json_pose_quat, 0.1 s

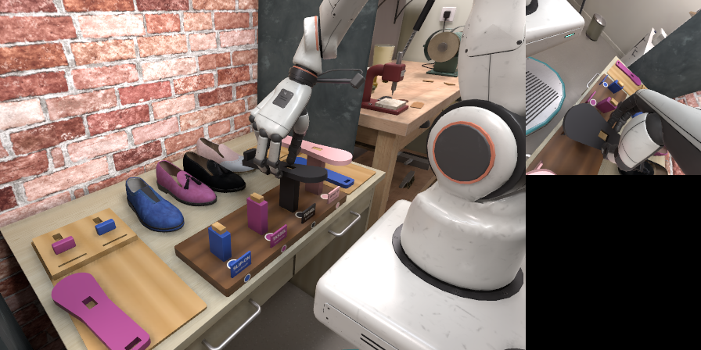R 455 -79 156, 16 -20 -97, 5 98 -20, 35, tips 22 38 176, 33 95 178, 9 94 178, -15 61 80, -31 60 72. Base. Camera 28 453 495, 60 -64 -48, -73 -68 0
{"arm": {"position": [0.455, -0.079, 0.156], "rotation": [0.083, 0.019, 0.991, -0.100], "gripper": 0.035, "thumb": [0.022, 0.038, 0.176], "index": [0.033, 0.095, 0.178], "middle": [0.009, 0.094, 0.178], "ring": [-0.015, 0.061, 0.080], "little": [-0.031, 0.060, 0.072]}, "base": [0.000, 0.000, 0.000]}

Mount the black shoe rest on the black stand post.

{"arm": {"position": [0.455, -0.078, 0.152], "rotation": [0.083, 0.018, 0.991, -0.099], "gripper": 0.020, "thumb": [0.025, 0.067, 0.167], "index": [0.032, 0.084, 0.175], "middle": [0.009, 0.083, 0.174], "little": [-0.031, 0.059, 0.072]}}
